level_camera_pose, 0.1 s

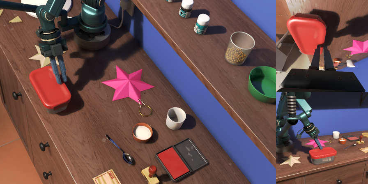R -120 1052 854, 26 88 -41, 85 0 53, 11. Camera 1932, 11 78 61, 99 -13 0
R470763463526588459585500553011

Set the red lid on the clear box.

R470763463526588459585500553006
